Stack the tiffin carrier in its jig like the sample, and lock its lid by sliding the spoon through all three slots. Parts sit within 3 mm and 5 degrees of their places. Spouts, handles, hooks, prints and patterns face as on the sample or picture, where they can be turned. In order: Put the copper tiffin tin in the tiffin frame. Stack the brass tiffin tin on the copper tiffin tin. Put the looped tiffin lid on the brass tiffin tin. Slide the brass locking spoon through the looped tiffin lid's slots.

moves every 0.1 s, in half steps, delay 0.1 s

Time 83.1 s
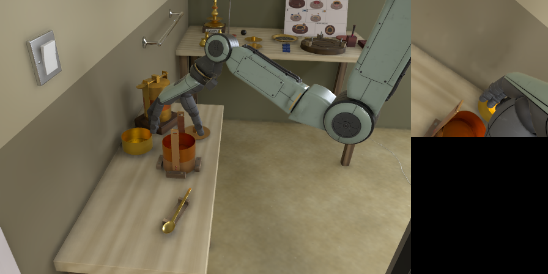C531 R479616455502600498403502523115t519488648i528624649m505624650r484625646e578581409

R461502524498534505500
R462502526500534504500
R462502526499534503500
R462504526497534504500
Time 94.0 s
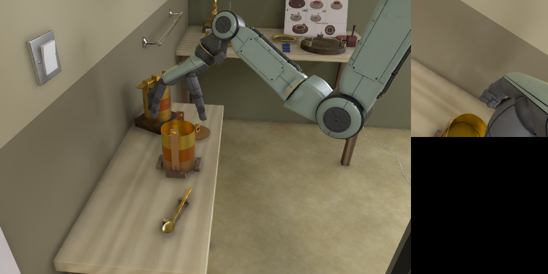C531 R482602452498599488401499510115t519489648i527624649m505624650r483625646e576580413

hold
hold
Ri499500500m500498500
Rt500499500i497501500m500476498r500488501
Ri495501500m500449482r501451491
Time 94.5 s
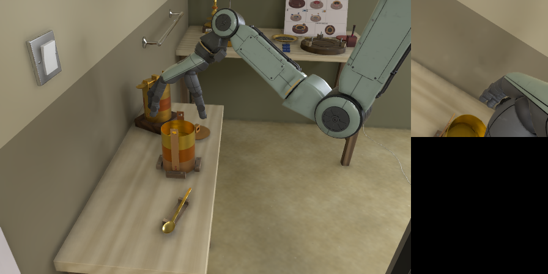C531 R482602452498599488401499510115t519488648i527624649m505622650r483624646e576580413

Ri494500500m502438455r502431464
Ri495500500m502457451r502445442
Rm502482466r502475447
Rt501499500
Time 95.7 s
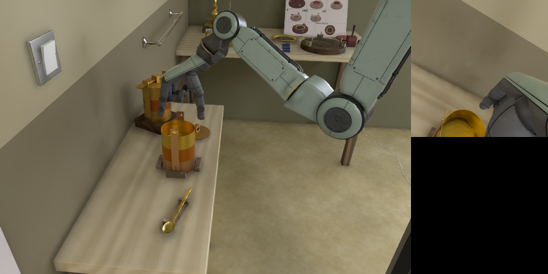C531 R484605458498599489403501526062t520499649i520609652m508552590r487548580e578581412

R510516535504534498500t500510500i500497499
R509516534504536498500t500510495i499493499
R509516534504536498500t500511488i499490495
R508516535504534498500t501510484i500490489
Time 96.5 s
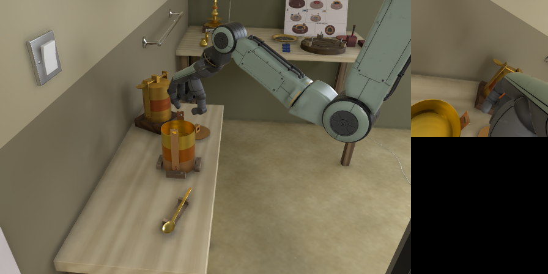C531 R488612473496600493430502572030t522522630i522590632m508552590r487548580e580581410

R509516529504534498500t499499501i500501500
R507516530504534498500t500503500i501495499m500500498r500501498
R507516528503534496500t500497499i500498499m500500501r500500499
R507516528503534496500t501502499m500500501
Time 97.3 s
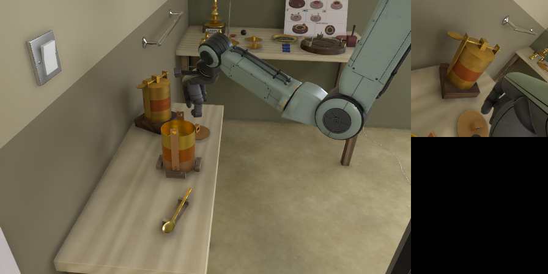C531 R491620487496600498476501597023t522527629i522586630m508552590r487548580e574580413

R507520526503532496500
R506520524502532499500
R506520524502532499500
R506520524503532496500
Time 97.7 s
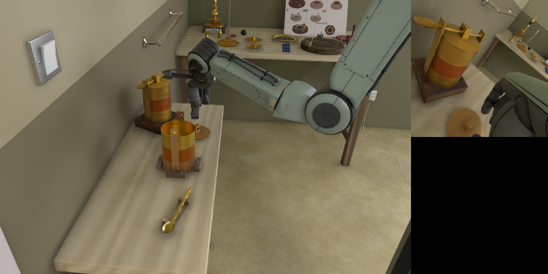C531 R493624492497600499501501600023t522527629i522586630m508552590r487549580e569578416

R505522522503532496500
R504522520502532499500
R503524519502530499500
R504526516501530497500
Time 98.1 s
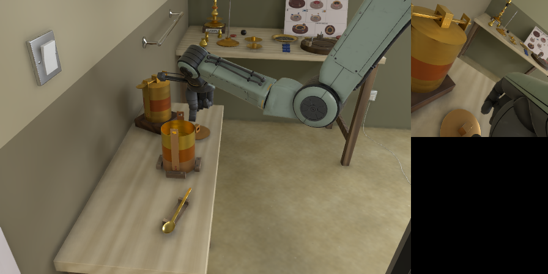C531 R494629497499600501526499597023t522527629i522586630m508552590r487549580e562576420

R503526514501530497500
R501526511501528497500
R501524506501522497500
R501516502502516499500
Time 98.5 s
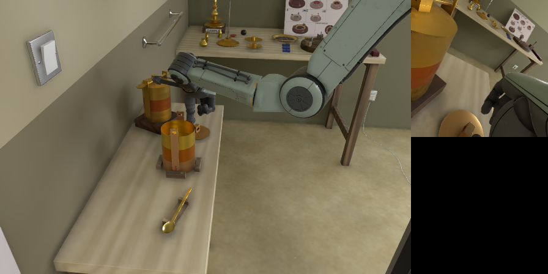C531 R495635500501600502547498588023t522527629i522586630m508552590r487549580e555572424

R500508500
R500502500500502500500
hold
hold
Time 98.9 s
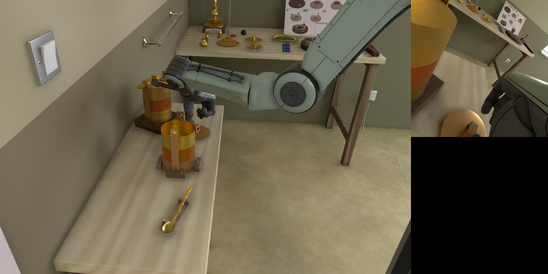C531 R495637500501600502551498586023t522527629i522586630m508552590r487549580e554571425

R500502500
R502510499
R502518499
R500524500502502499500
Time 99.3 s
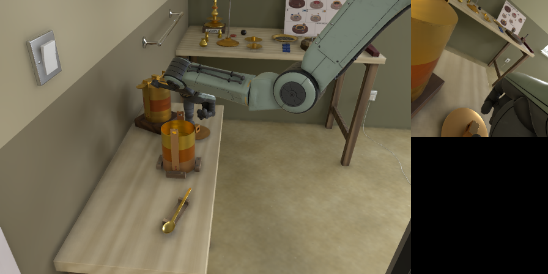C531 R495639500501600502551498586023t522527629i522586630m508552590r487549580e554571425

R500526500t500501500i500499500
R499522498500500500500t500505500i501495500
R498516501t500508500i501492500
R500508500t500510500i501490501
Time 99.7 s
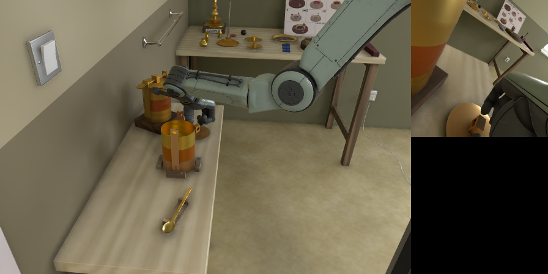C531 R495644500502600503552497585017t522531629i523582630m508552590r487549580e553571425

Rt500508500i501495501
R500500500t500505500i501495500
Rt500494499i500498499
Rt500496498i500495497m500500497r500500497
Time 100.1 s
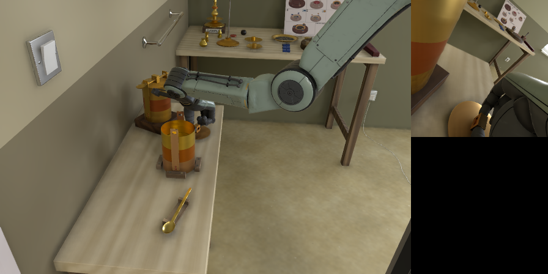C531 R495645500502600503552497585008t522537629i524576631m508552590r487549580e553571425

Rt500501497i501493496m500499496r500500496
Rt501507498i502491497m500500496
Rm500500496r500500497
Rt500507498i501492498m500500496r500500497
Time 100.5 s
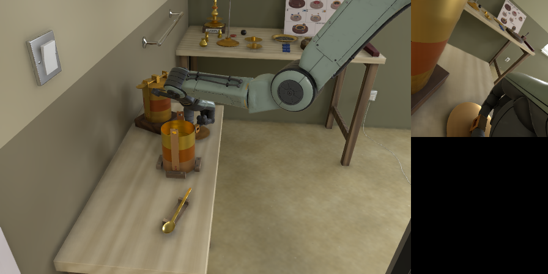C531 R495645500502600503552497585008t523536628i525572630m508552585r487549576e553571425

Ri501491497m500500496r500500497
Rt500507497m500500496r500500497
Rm500500496r500501497
R500500500
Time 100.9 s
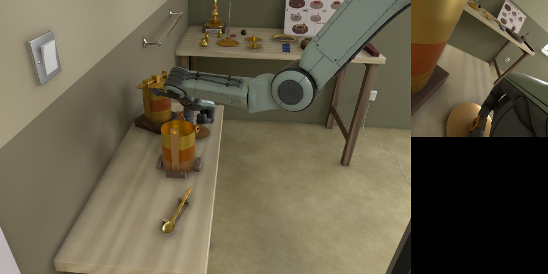C531 R495644500502600503552497585007t523536629i524572630m508552579r487549572e553571425

R500492500500494500500m500501497r500501497
R500480500500486500500
R500466500500480500500
R501456497500474500500m500501499r500501498
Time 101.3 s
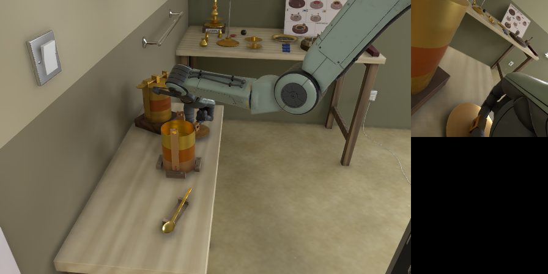C531 R495640500502600503543497590007t523536629i524572631m508553576r487550569e556573423

R500448496500468500500
R499446494500464500500
R499448494500464500500
R498450492500464500500
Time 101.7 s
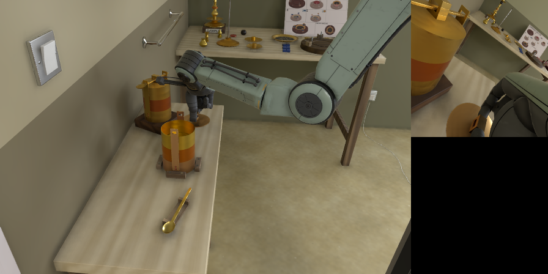C531 R494629499501600503518497598008t523536629i524572631m508554576r487551567e564577419

R497452490498464501500
R496454489498464501500
R495454487500464500500
R496458484500464500500
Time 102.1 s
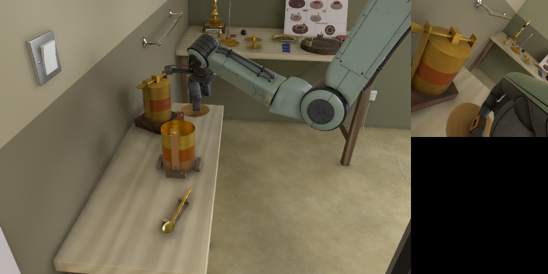C531 R494618497500600503490497599008t523536629i524572631m508554576r487551567e570579416

R494460481500464500500
R495462478500464500500
R494464476498466501500
R493466474498466501500
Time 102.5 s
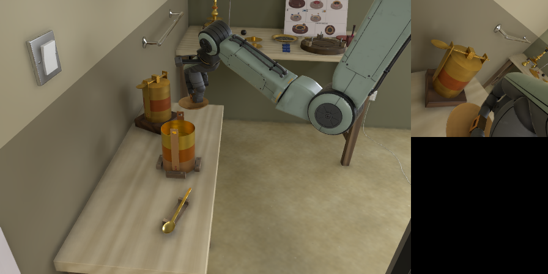C531 R492609492499600503463497593008t523536629i524572631m508554576r487551567e573580414

R490470469500464500500
R490474465500464500500
R489478460498464501500
R488480458498464501500
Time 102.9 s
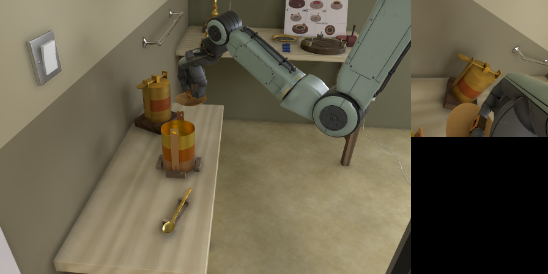C531 R490603484499600503438497579008t523536629i524572631m508554576r487551567e576580413

R486486453498464501500
R485490449498464501500
R484492447500466500500
R484494447500466500500
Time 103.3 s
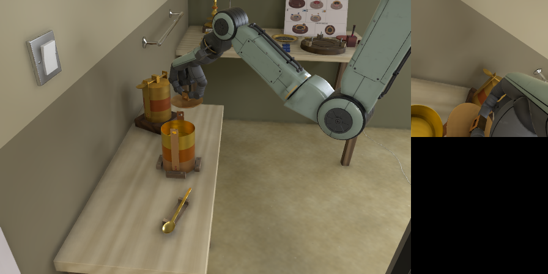C531 R486601473498600502419497559008t523536629i524572631m508554576r487551567e578581411

R485496449497466499500
R486498453497466499500
R488500457498466501500
R488502458498468501500
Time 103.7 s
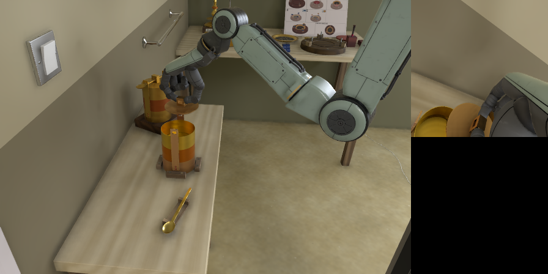C531 R483601462498600502406497535008t523536629i524572631m508554576r487551567e578581410

R490506465498470501500
R491510471498472501500
R495512482498478501500
R498512492498486501500
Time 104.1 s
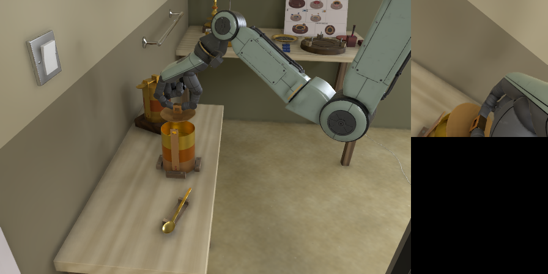C531 R481603455497600501401497515008t523536629i524572631m508554576r487551567e578581410

hold
hold
Ri502490495r500501500
hold
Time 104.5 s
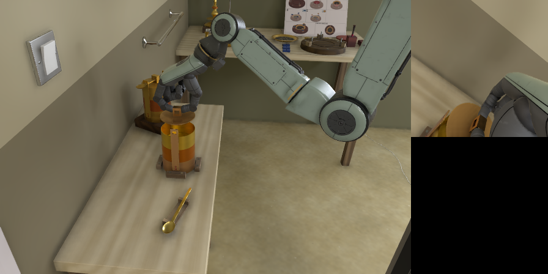C531 R481603455497600500401497512008t523536629i524572631m508554576r487551567e578581410

R500500500
R500506500
R500512500499500503500
R500518500
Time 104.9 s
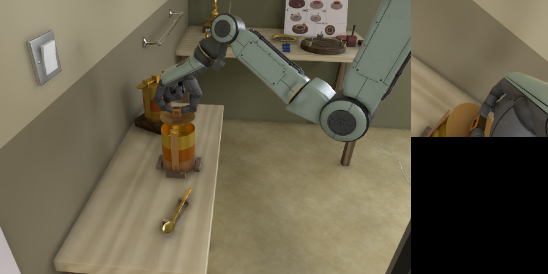C531 R481605455496600500401496512008t523536629i525572631m508554576r487552567e579581410

R502522499501500502500
R500528500
R500532500
R500526500
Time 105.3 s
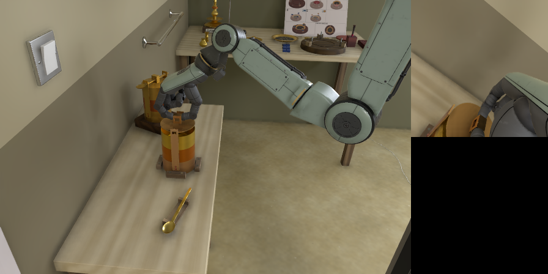C531 R481611455495600500401495512008t523536629i525572631m508554576r487552567e581582408

R500516500
hold
R502502499
hold
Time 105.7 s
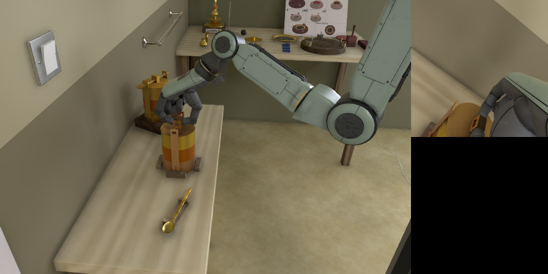C531 R481613455495600500401495512008t523536629i525572631m508554576r487552567e581582408

hold
Rt500505498i501492496
Rt500502499i500497499
Rt500499500i500501500
hold
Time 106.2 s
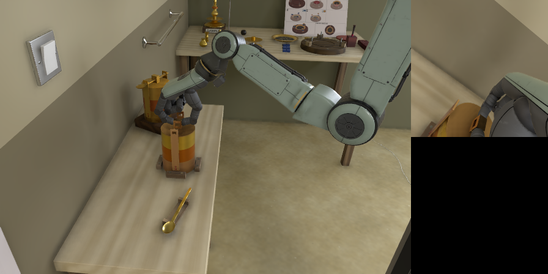C531 R481613455495600500401495512009t523536629i524573631m508554576r487552567e582582408

Rt500498500
Ri500501500
Rt500496500i500503500
Rt500494500i499508500m500499504r500499504
Rt500496500i499506500m500500507r500498506
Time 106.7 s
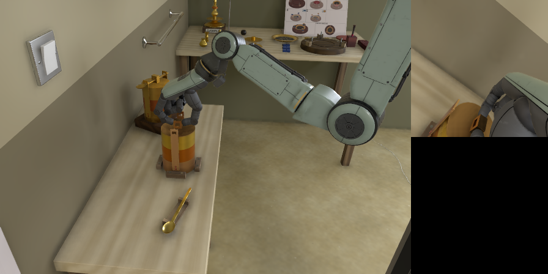C531 R481614455495600500401495512014t523532629i524576631m508554576r487552567e582582408

Rt499500500m500500507r500499506
Rt500503500m500500507r500499507
Rm500499506r500499506
Rm500499505
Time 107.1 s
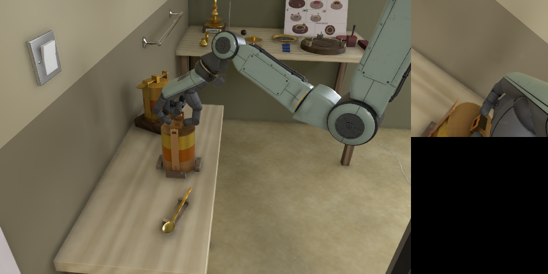C531 R481614455495600500401495512017t522531629i523581631m508553585r487550576e582582408

Rr500499502
hold
R500498500t499498500i499502499m500500501
R500484500t500494500i499505499r500500501
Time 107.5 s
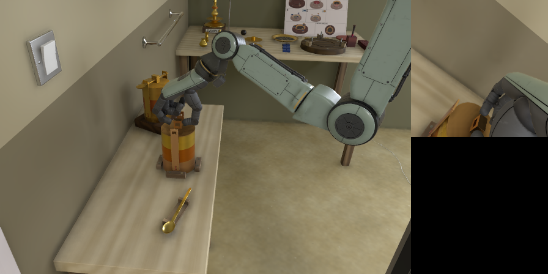C531 R481613455495600500401495512016t522532628i523582631m508552589r487548579e582582408

R499470498
R499460487500498500500
R499462469500496500500t500499500
R498486439499494498500
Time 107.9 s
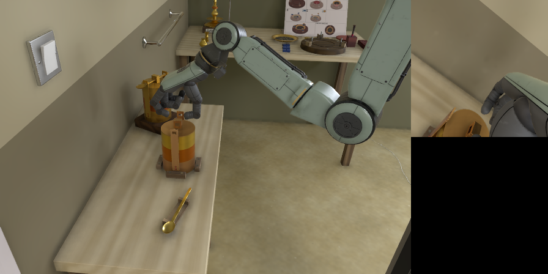C531 R481606452495600500401495511023t522527628i522586630m508552590r487548580e581582408

R498514414499492498500
R498526405500490500500
R498530405500490500500
R498530405499490498500
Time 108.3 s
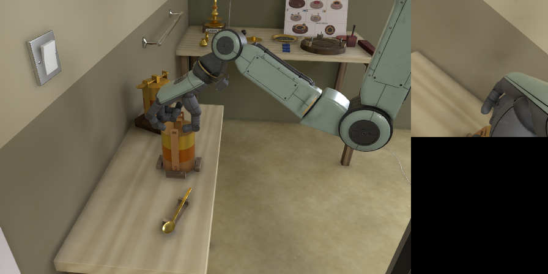C531 R481610431496600501400496504023t522527629i522586630m508552590r487548580e587583402

R496530406499492498500
R497532408498492501500
R498536410498490501500
R499538411498490501500
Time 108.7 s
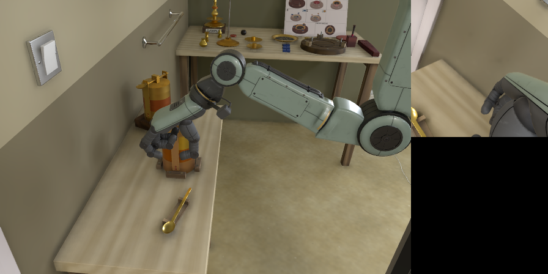C531 R480617411497600500400497497023t522527629i522586630m508552590r487548580e593583399

R499542416498490501500
R499548423499490498500
R498554430499490498500
R497560445498490501500
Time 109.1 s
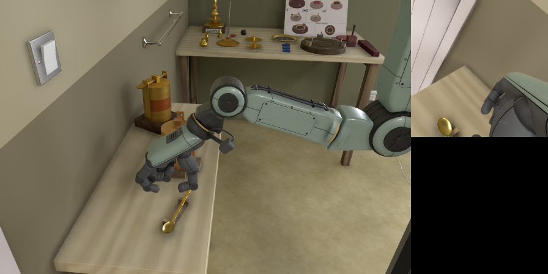C531 R480628393498600500401498490023t522527629i522586630m508552590r487548580e596583399

R498560460498492501500
R499548478498494501500
R501532493
R500516500
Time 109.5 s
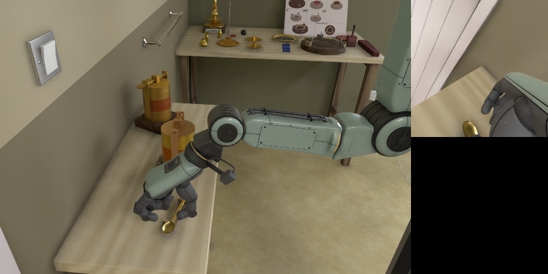C531 R479639387497600500401497485023t522527629i522586630m508552590r487548580e596583399

hold
hold
R500500500
R500502500
R500512500
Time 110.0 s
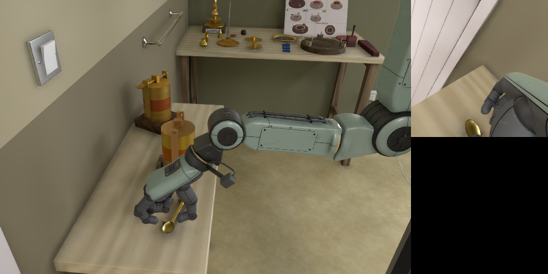C531 R479640387497600499401497485023t522527629i522586630m508552590r487548580e596583399

R498522501t500502500i500499500
R498524501t500501500i500500501
R500520500t500503500i500498500m500500498r500500498
R500512500t500501500i500499500m500501500r500500499
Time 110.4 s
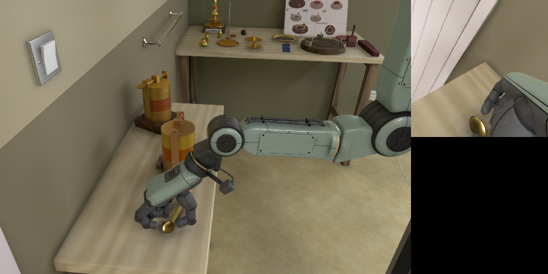C531 R479644387497600499401497485022t522528629i522585630m508552589r487549580e596583399

Rt500499500m500500501r500500501
Rt500502499i500497499m500500499r499500500
Rt500501500i500499500m500499500r500500501
Rt500504500i501496500
Rt500506501i501494501m500500501
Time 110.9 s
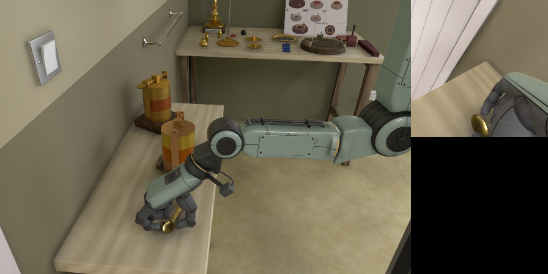C531 R479645387497600499401497485019t522530628i523583630m508552589r486548580e596583399

Rt500509500i501491500
Rt500509500i501490500
Rt500497499i500500499
Rt500497498i500499498m500500498r500500498
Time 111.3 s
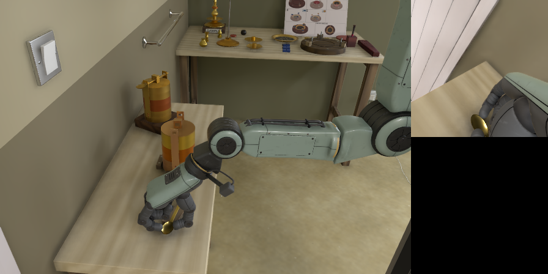C531 R479645387497600499401497485008t522536629i524576632m508552590r487548580e596583399

Rt500499498i500498497m500500496r500500496
Ri500497499
Rt500502500m500500496r500500496
Rt500502500m500500496r500500497
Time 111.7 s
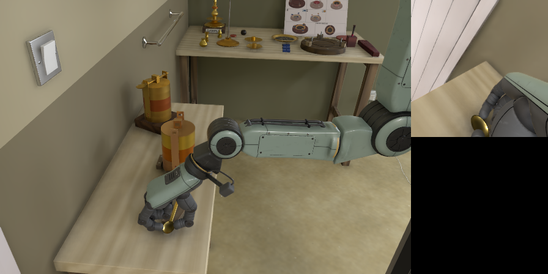C531 R479645387497600499401497485010t522534627i524575629m508552586r487548576e596583399

Rt500502500i500497500r500501497
Rt500503499i500496499m500500497r500501498
R500500500t500503499i501495499m500501497r500501497
R500498500t500504498i501494498m500500497r500501497
